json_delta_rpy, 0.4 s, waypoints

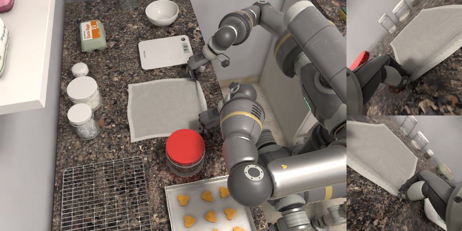R 507 -301 15, 1 0 -100, 100 -6 1, 0, tips 14 34 105, 18 46 106, 3 44 105, -11 38 103, -23 40 92. L 517 -74 15, 1 -1 -100, -100 6 -1, 0, tips 13 -32 105, 18 -44 106, 3 -42 105, -10 -38 102, -23 -40 92. Camera 688 432 871, -6 -56 -83, -98 17 -4

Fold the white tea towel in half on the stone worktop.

{"right": {"position": {"x": 4.5, "y": -0.5, "z": 2.0}, "rotation": {"roll": 0.0, "pitch": 0.2, "yaw": 0.0}, "thumb": {"thumb_x": 6.9, "thumb_y": 46.2, "thumb_z": -34.6}, "index": {"index_x": -3.3, "index_y": -28.1, "index_z": -16.5}, "middle": {"middle_x": 0.8, "middle_y": -13.4, "middle_z": -7.9}, "ring": {"ring_x": 0.0, "ring_y": 0.8, "ring_z": 0.0}, "little": {"little_x": -0.3, "little_y": 0.8, "little_z": 0.0}}, "left": {"position": {"x": 4.5, "y": 0.1, "z": 2.0}, "rotation": {"roll": 0.2, "pitch": 0.3, "yaw": 0.0}, "thumb": {"thumb_x": 7.3, "thumb_y": -45.8, "thumb_z": -33.5}, "index": {"index_x": -3.5, "index_y": 29.0, "index_z": -17.0}, "middle": {"middle_x": 2.0, "middle_y": 11.9, "middle_z": -7.2}, "ring": {"ring_x": 0.0, "ring_y": -0.7, "ring_z": 0.0}, "little": {"little_x": 0.0, "little_y": -0.7, "little_z": 0.0}}}
